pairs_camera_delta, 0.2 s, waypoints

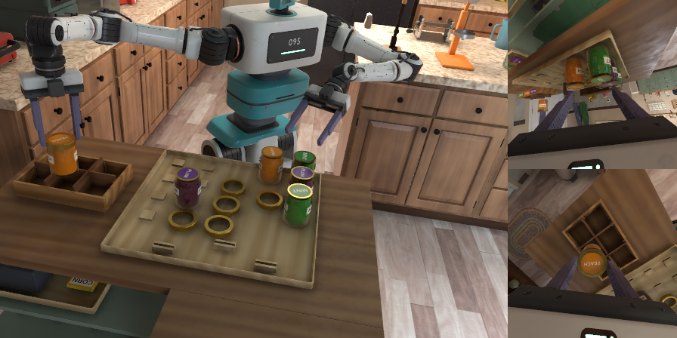R -481 -79 1091, -9 86 50, 82 -22 52, 70. L 145 -100 1262, -53 76 -38, 83 36 -44, 95. Base. Camera 1636, 8 -84 -54

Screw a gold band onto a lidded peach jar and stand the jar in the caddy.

R: position x=+1 y=-1 z=-1 rotation rx=-0.1 ry=-0.1 rz=+0.0 grip=-10 | L: position x=+0 y=+0 z=+0 rotation rx=-0.1 ry=+0.1 rz=+0.0 | base forward=+0 left=+0 turn_left=+0.0
